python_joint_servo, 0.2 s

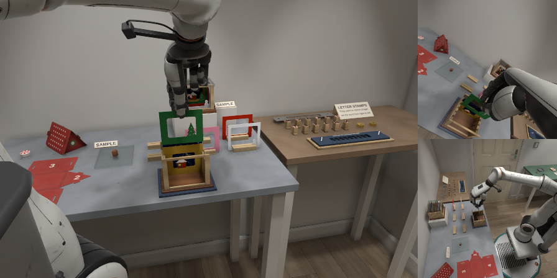R joints 39 -20 115 10 67 -68, 455 -182 212, 3 0 -100, 100 2 3, 0, tips 22 58 176, 33 76 177, 9 76 177, -15 61 80, -31 60 72. Torso joints 325. Base. Camera -224 -147 450, 89 -14 -43, -16 -99 -2
arm.servo_j([0.681, -0.353, 2.000, 0.178, 1.176, -1.187])
arm.gripper.move(0.000)
arm.move_thumb(0.022, 0.058, 0.176)
arm.move_index(0.033, 0.076, 0.177)
arm.move_middle(0.009, 0.076, 0.177)
arm.move_ring(-0.015, 0.061, 0.080)
arm.move_little(-0.031, 0.060, 0.072)
torso.move(0.325)
base.move(0.000, 0.000, 0.000)

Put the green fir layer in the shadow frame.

arm.servo_j([0.694, -0.363, 2.033, 0.219, 1.152, -1.235])
arm.move_thumb(0.023, 0.068, 0.172)
arm.move_index(0.032, 0.072, 0.176)
arm.move_middle(0.008, 0.070, 0.175)
arm.move_ring(-0.015, 0.062, 0.079)
arm.move_little(-0.031, 0.059, 0.072)
